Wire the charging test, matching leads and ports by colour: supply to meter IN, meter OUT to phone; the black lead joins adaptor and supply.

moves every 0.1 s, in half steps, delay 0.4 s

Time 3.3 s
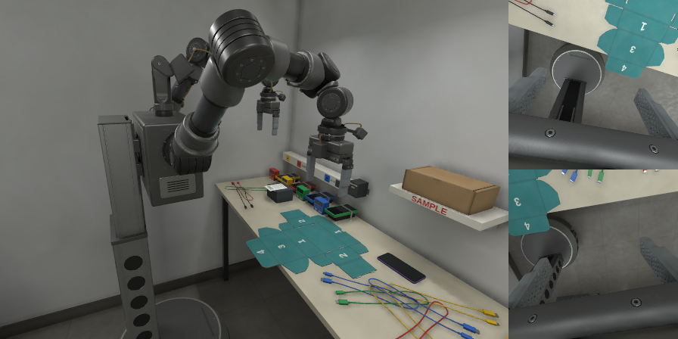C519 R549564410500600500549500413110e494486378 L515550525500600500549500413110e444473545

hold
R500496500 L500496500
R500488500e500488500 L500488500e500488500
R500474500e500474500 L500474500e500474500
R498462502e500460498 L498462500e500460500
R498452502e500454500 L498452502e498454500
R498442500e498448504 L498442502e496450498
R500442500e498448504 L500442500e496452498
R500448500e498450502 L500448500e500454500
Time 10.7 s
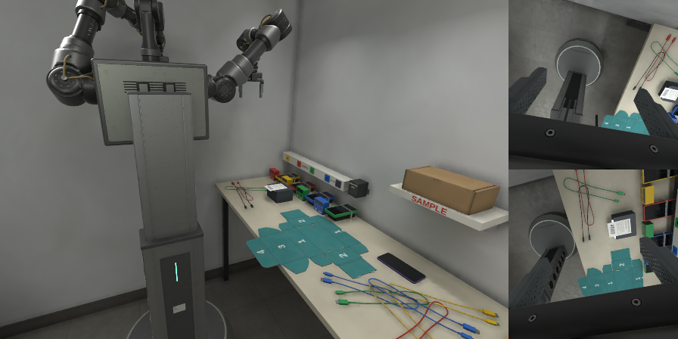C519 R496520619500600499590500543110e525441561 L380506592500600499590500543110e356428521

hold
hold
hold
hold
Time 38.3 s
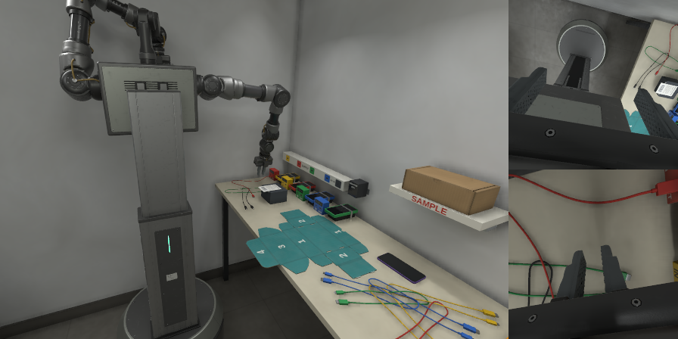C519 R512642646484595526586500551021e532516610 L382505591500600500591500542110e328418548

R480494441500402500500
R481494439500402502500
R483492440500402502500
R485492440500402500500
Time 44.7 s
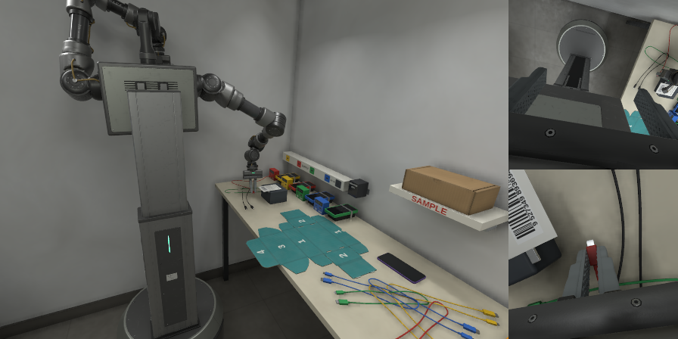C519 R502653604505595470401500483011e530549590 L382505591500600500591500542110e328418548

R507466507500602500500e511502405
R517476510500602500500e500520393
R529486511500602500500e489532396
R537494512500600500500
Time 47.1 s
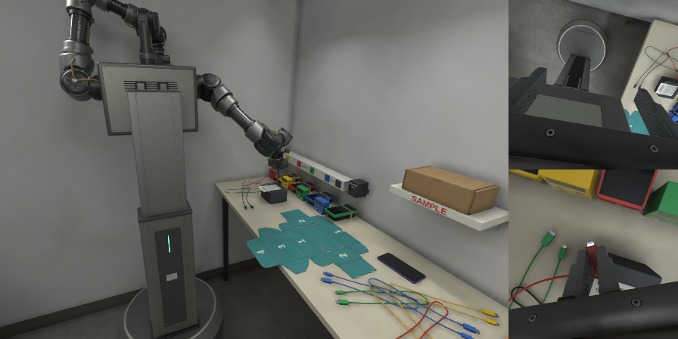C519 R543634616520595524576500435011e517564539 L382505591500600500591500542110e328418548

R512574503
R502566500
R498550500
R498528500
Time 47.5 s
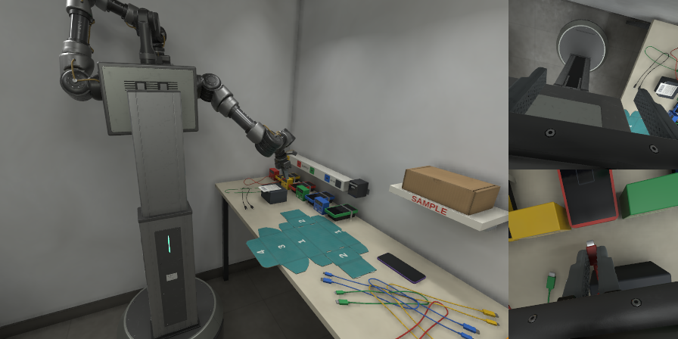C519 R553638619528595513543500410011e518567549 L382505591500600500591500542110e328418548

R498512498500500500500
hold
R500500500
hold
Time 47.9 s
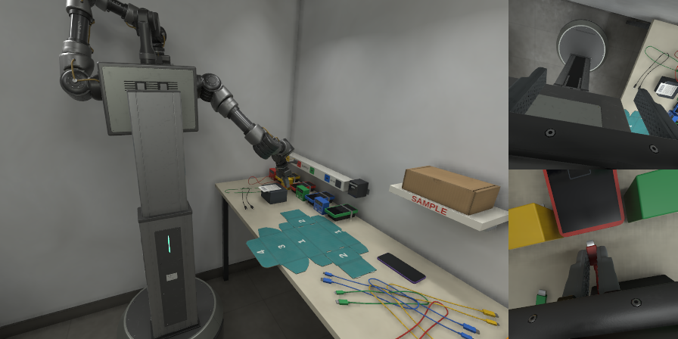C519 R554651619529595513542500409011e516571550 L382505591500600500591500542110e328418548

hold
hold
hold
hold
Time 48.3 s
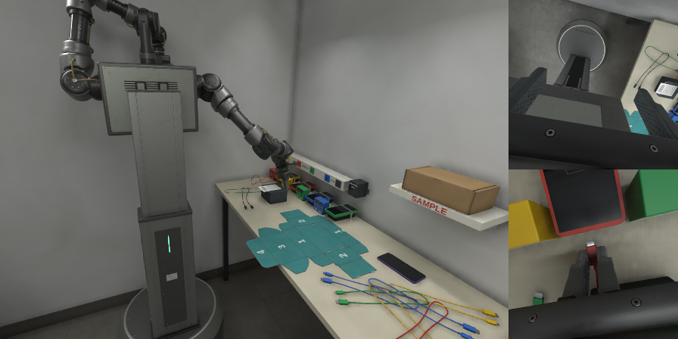C519 R554653619529595513542500409011e515571550 L382505591500600500591500542110e328418548

hold
hold
hold
hold
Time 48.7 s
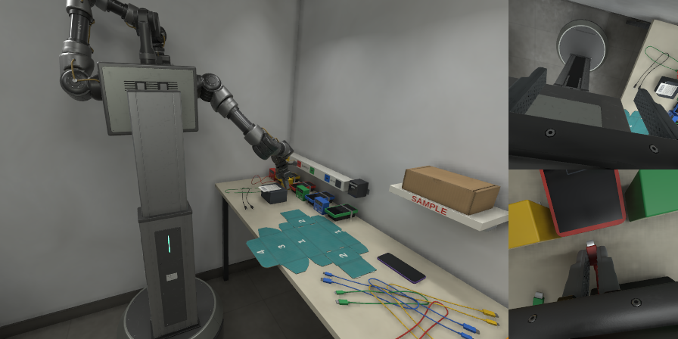C519 R554653619529595513542500409011e515571550 L382505591500600500591500542110e328418548

R504500498
R508500499
R514500500
R520500502
R523500507500500498500
R523500511502500496500
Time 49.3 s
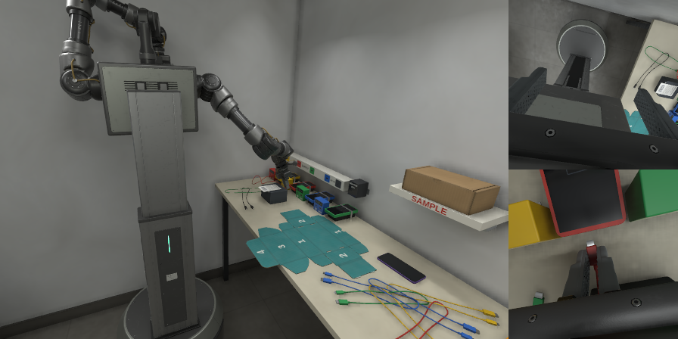C519 R554653619529595513542500409011e515571550 L382505591500600500591500542110e328418548

R521502510
R521502510
R517502508
hold
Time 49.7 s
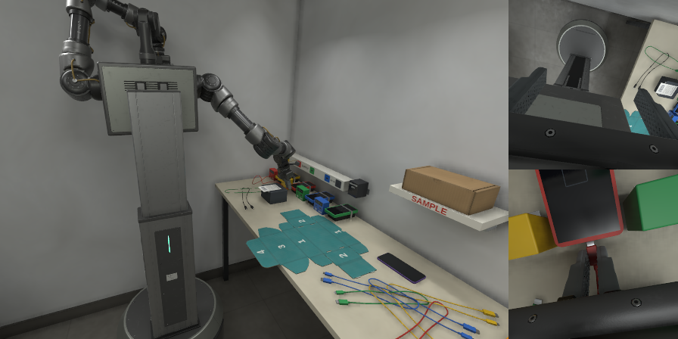C519 R557653619528595513542500409011e516570552 L382505591500600500591500542110e328418548

hold
hold
hold
hold
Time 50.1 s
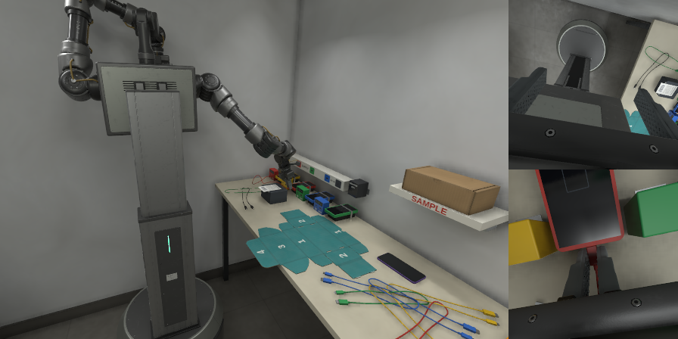C519 R558653620529595514542500409011e517570553 L381505591500600500591500542110e328418548

hold
R515502508
R511502507
R508502505500500498500
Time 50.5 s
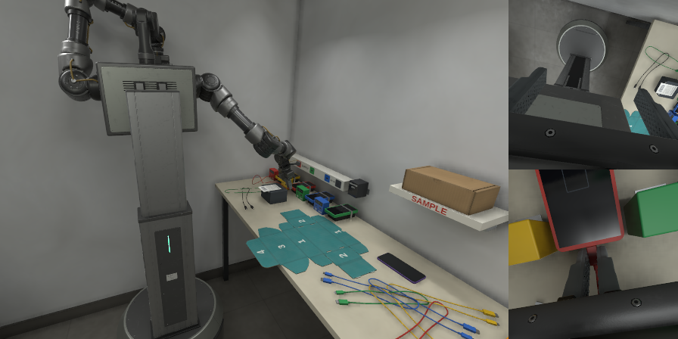C519 R558653620528595514542500409011e517570553 L381505591500600500591500542110e328418548

R504500502500500500500
R500500500
R498500500500500500500
hold
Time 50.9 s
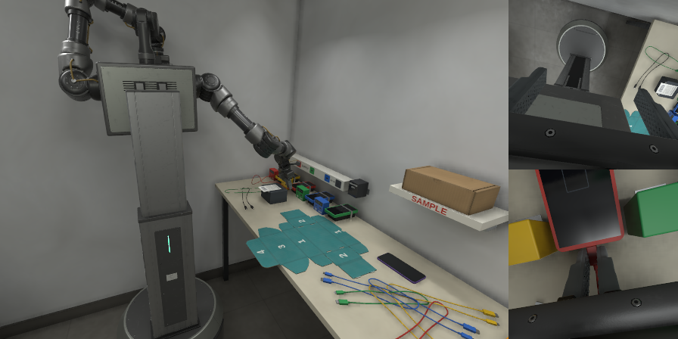C519 R558653620529595514542500409011e517570553 L381505591500600500591500542110e328418548

hold
hold
hold
R498500500500500500510
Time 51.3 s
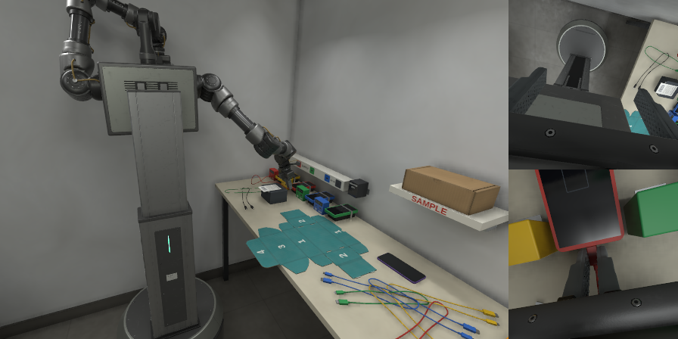C519 R558653620528595513542500409011e517570553 L382505591500600500591500542110e328418548

R498500500500500500509
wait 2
R496492498
R492480495
R479460492500502500500
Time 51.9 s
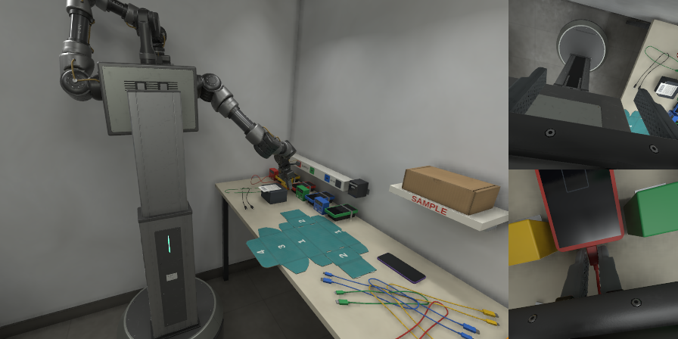C519 R558653620528595513542500409021e517570553 L382505591500600500591500542110e328418548

R459440487500506500500
R444434498500512500504e499498494
R437440519500520500500e519486526
R430464547500528502500e535476564
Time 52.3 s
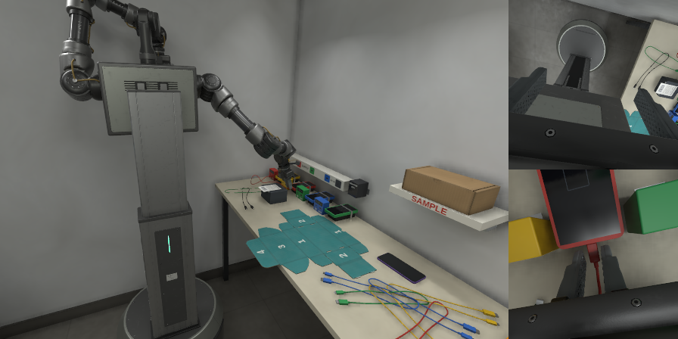C519 R558651620528595513542500409020e517570552 L382505591500600500591500542110e328418548

R422492566500534502500e538474595
R421522574498534502500e530480612
R426544570498534500500e513492614
R437548555500530500500e492512594
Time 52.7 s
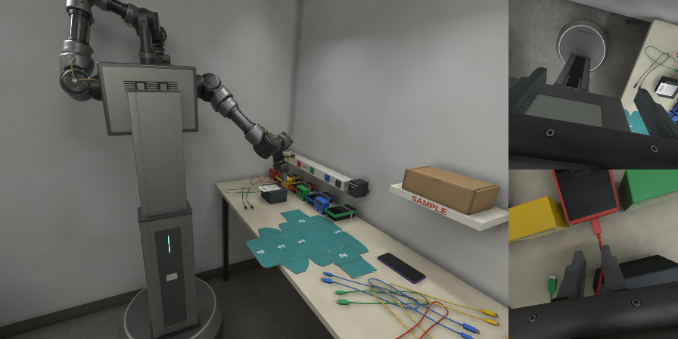C519 R548640619529595512535500406024e517569550 L382505591500600500591500542110e328418548

R453540539500522500500e475526562
R472524521500512502500e472528531
R487512509
hold
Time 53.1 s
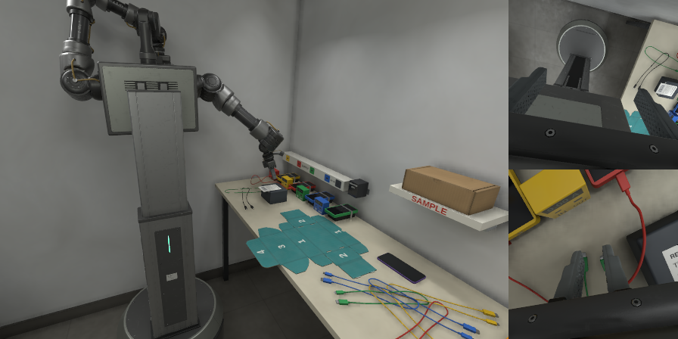C519 R533642632531595504514500401024e522566570 L382505591500600500591500542110e328418548

hold
hold
R498510500
R496524500502502500500
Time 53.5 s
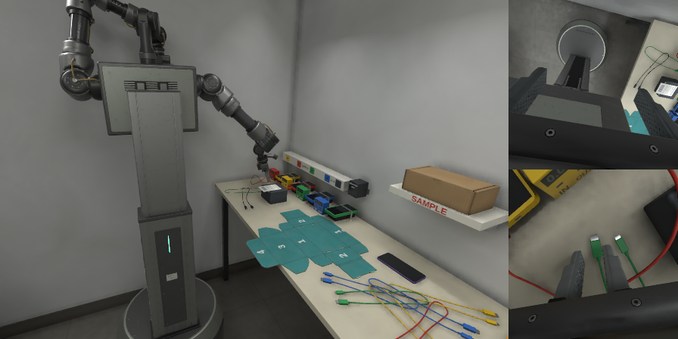C519 R527648638531595501503500400024e518570578 L382505591500600500591500542110e328418548

R496542498e481522486
R498550496e474530483
R498548496e470532483
R498538498500500498500e475526485
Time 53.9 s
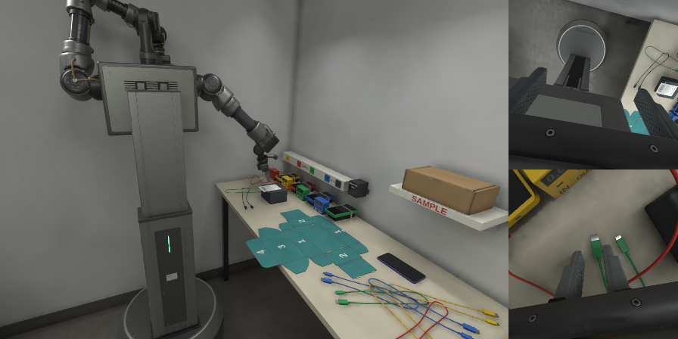C519 R527649638531595501503500400024e518570578 L382505591500600500591500542110e328418548

R498524498e483516490
R500514500
R500506500
hold
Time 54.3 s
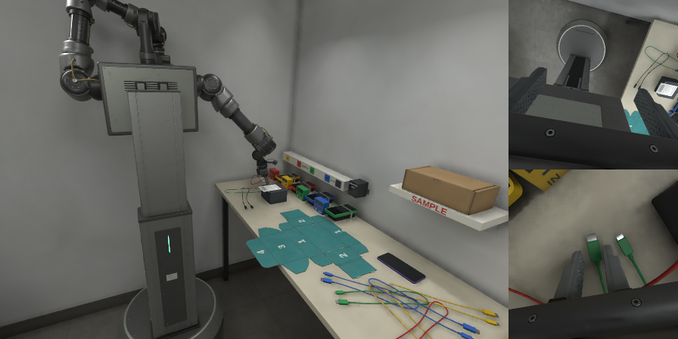C519 R526657637530595501502500400024e513575575 L382505591500600500591500542110e328418548

hold
R500502500500500500476
hold
hold
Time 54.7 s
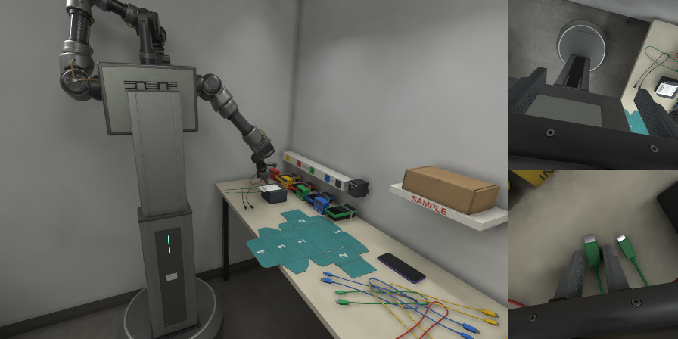C519 R526661637531595501502500400024e511577574 L382505591500600500591500542110e328418548

hold
hold
hold
R502482502e494506495
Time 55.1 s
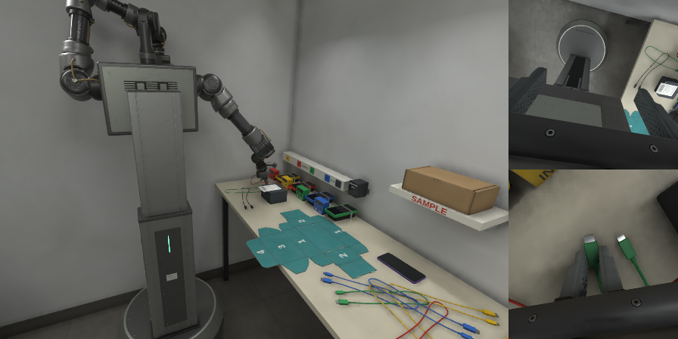C519 R526661637531595501502500400015e511577574 L382505591500600500591500542110e328418548

R504458502500496500500
R517424508500484500500
R531402513500468498500
R548392519500446498500e563434495
R552400522498428498500e590396484
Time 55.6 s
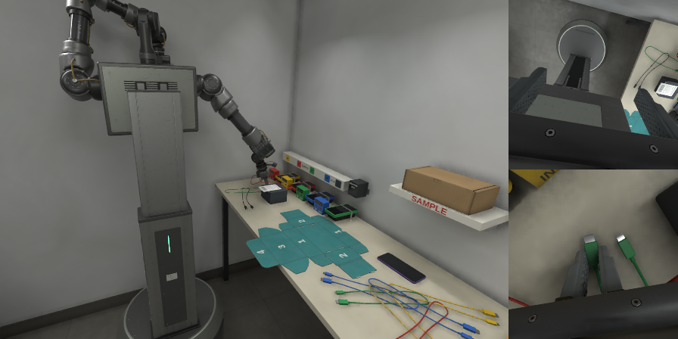C519 R526659637531595501502500400015e511578574 L382505591500600500591500542110e328418548

R550410524498416498500e590386472
R538422520500416500500
R528440515500432500500
R519456510500452500500
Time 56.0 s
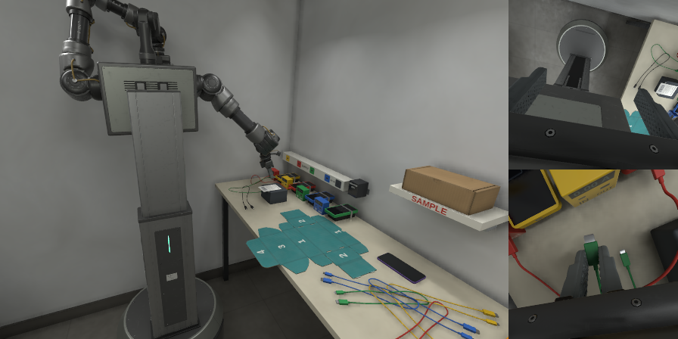C519 R533641640531595510528501404015e516572573 L382505591500600500591500542110e328418548

R509478505500476500500
hold
hold
hold
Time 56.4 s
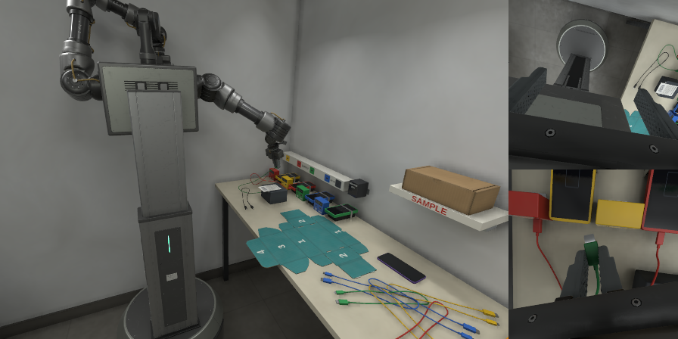C519 R540627644523595523572500430015e530554568 L382505591500600500591500542110e328418548

hold
hold
hold
R498500498
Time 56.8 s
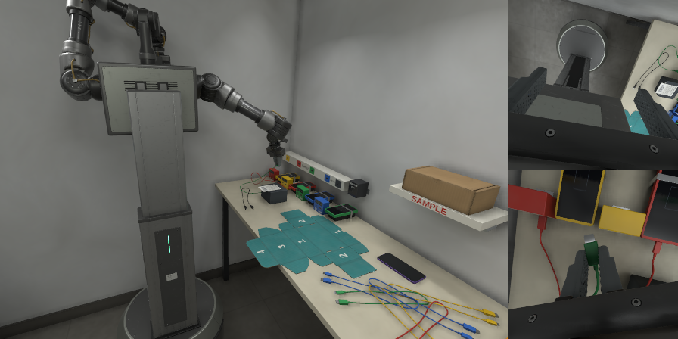C519 R541625644521595525576500435015e531551566 L382505591500600500591500542110e328418548

hold
hold
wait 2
R498500502 B499500500
R498500504 B498500500
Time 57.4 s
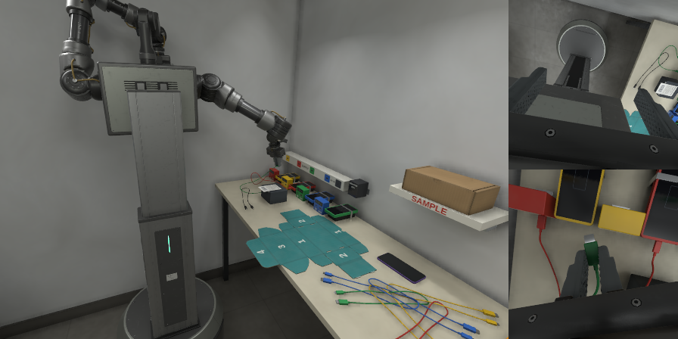C519 R541625644521595525576500435015e531552566 L382505591500600500591500542110e328418548

R497498508 B497500500
R497498508 B495500500
R495498509 B494500501
R495500511 B493500501
R492500517 B492500501
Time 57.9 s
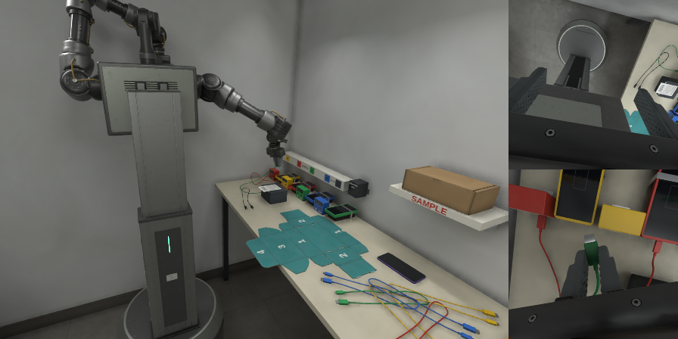C519 R541625644521595525576500435015e531552566 L382505591500600500591500542110e329418547

R492500517 B491500500
R492500517 B490500500
R492498519 B490500500
R490498521 B489500501
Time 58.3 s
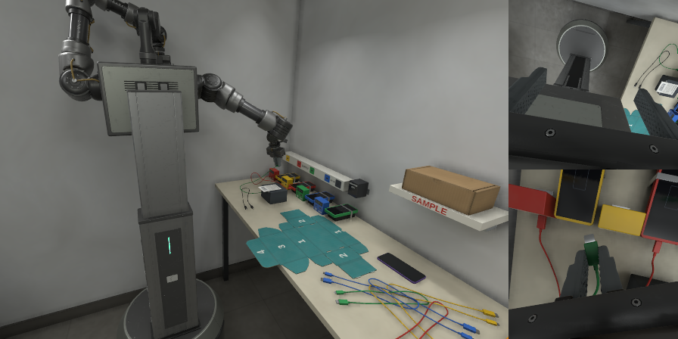C519 R541625644521595525576500435015e532552566 L383505588500600500591500542110e329418545

R487498525 B488500501
R487500527 L498500500 B486500501
R487500527 B485500501
R489498527 B485500501
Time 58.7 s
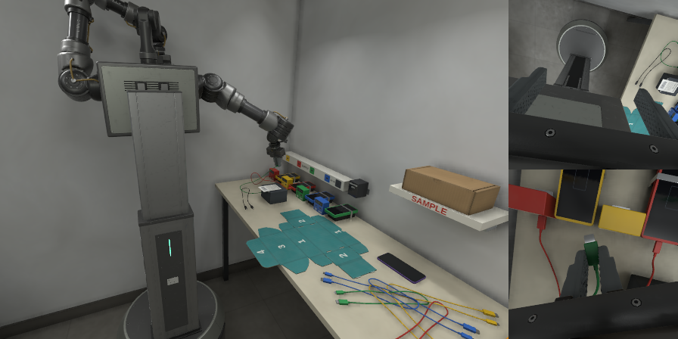C519 R541625644521595525576500435015e534552567 L385505584500600500591500542110e331418541

R489498527 B485500501
R487498529 B484500501
R487500531 B483500501
R485500530 B483500501
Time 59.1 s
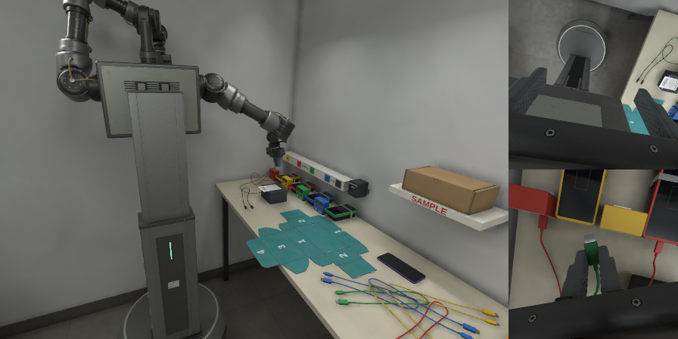C519 R540625645521595525576500436015e536552567 L387505579500600500591500542110e333418536

R486500533 B483500501
R486498533 B483500501
R486498533 B483500501
R484500532 B482500501
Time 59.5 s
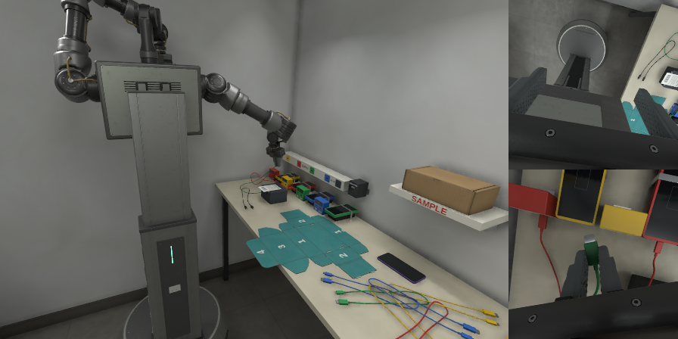C519 R540625645521595525577500436015e537552568 L389505574500600500591500542110e336418530

R484498534 B482500501
R484498532502502500500 B483500501
R484498532 B483500501
R484500532 B483500501
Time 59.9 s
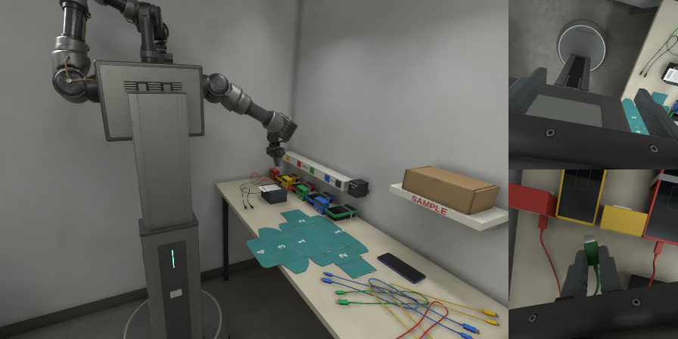C519 R540625645521595525577500436015e538552568 L392505566500600500590500543110e339418523

R486498533 B483500501
R487500531 B483500501
R487500529 B484500501
R489500527 B484500501
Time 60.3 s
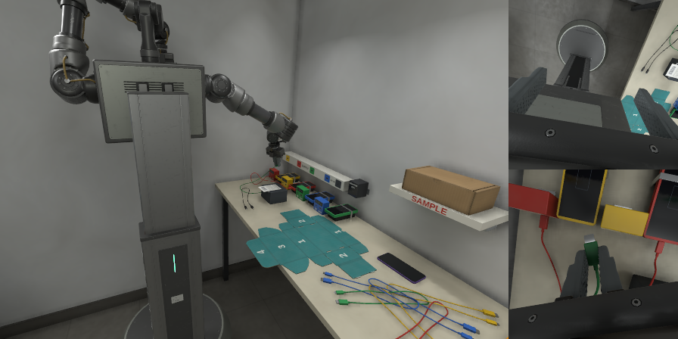C519 R540625645521594525576500436015e539553568 L395505559500600500590500543110e342418516

R489498527 B485500500
R489500527 B486500500
R487500525 L500500500 B487500501
R487500527 B487500501
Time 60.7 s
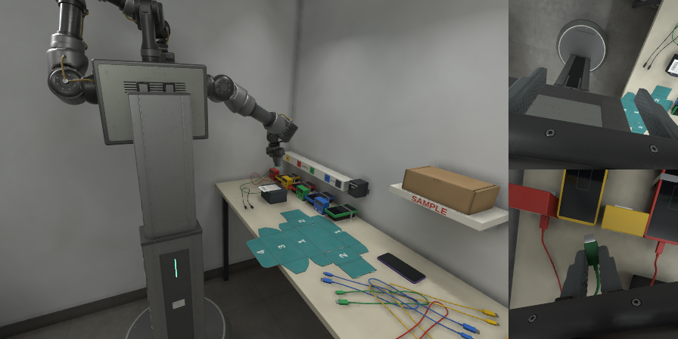C519 R540625645521594526577501436015e539554568 L398505553500600500590500543110e345418509

R487498525 L498500500 B487500501
R490498521 B489500500
R494498515500502500500 L500500498 B490500500
R494500515 B491500500
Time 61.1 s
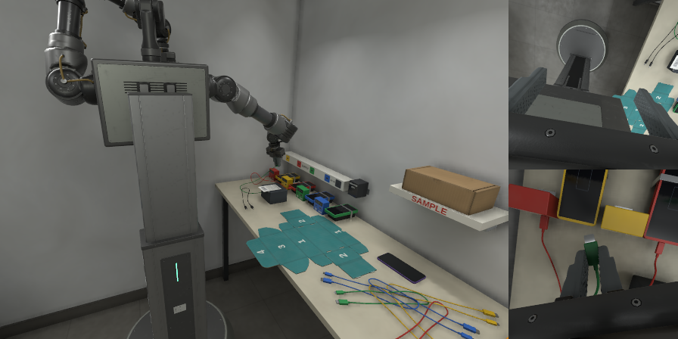C519 R540625645521594525577501436015e538554568 L401505548500600500590500543110e348418504

R492500517 L500500502 B492500501
R492500515 B493500501
R492498513 B494500501
R497500508 B495500500
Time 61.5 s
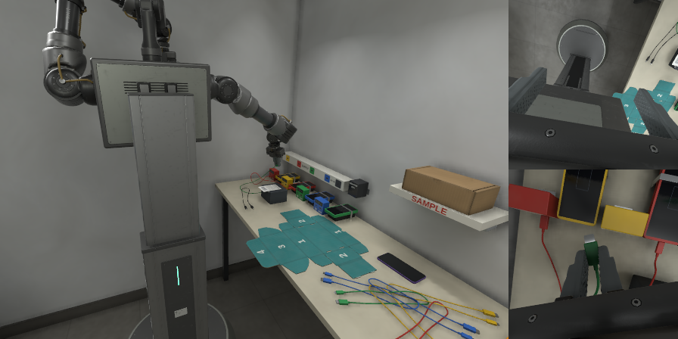C519 R540625645521594525576501435015e538555567 L403505543500600500590500543110e350418499

R497498506 B496500500
R498500504
R498500502 B499500500
hold
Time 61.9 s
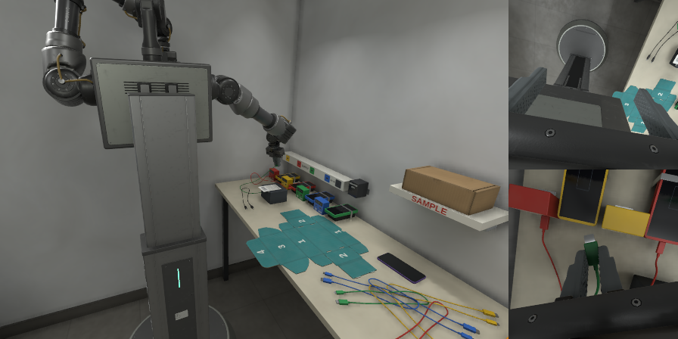C519 R540625646521594525576500436015e537555567 L404505541500600500590500544110e351418496

hold
hold
hold
R498482500500492500500
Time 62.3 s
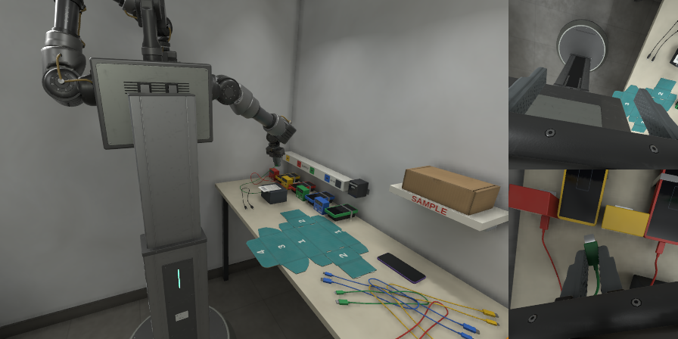C519 R540625645521594525576501435015e537555567 L404505540500600500590500544110e352418496

R498462502500484500500
R495428508500472500500e534444504
R493404509500460498500e550406506
R491386509500452498500e556378506
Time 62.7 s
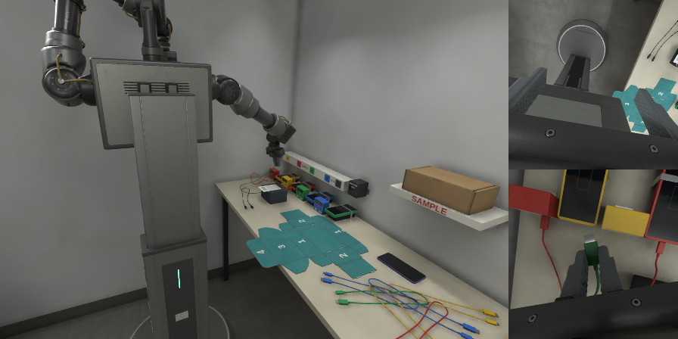C519 R540625645521594525577500436015e537555567 L404505540500600500590500544110e352418495

R491382507500450500500e550368504
R493378507500454502500e542360501
R495378508500462500500e530356501
R499378508502476500500e523366496
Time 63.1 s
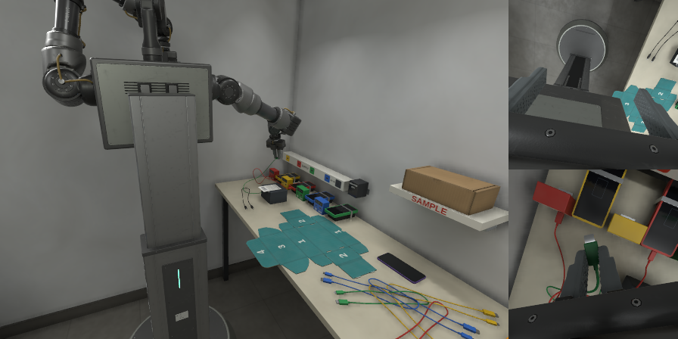C519 R539611647516594530588500453015e542546568 L404505540500600500590500544110e352418495

R507380507504488500500e513390489
R511380507506498501500e506396487 Le500500500
R511380507508502499500e497380488
R507380507508502497500e492384485
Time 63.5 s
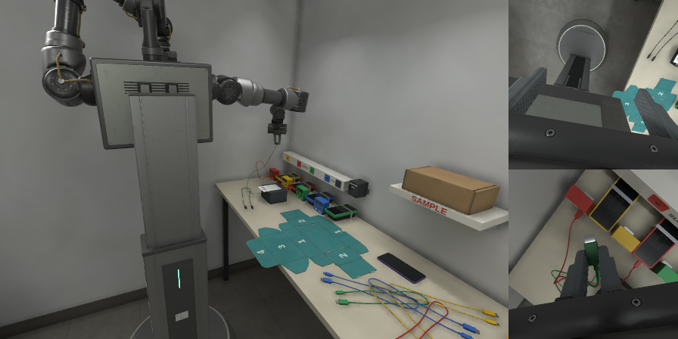C519 R538590648508594533598500478015e551519568 L404505540500600500590500544110e352418496

R509376509508502499500e490402483
R511380507506502499500e488422485
R513378509506504499500e480412484
R511382509508504499500e476412483
